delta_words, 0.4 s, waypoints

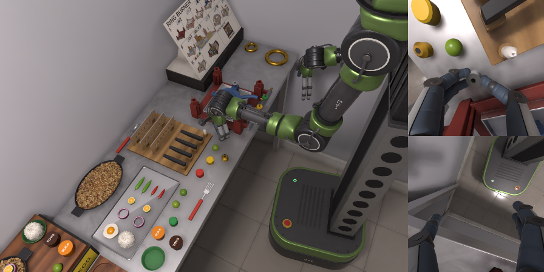R 350 1144 1108, -1 100 1, 5 1 -100, 126, tips 0 -74 145, 12 73 147, -12 73 146. L -34 1139 849, 7 99 -13, -45 15 88, 16, tips 0 15 144, 12 -18 146, -12 -19 146. Base. Camera 2011, -7 80 59, 100 9 0

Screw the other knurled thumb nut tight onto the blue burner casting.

R right 0t500499500i500501500m500500500 L right 13 up 58 away 41 cw 2 close 15t500480490i500516494m500517494 B500500500
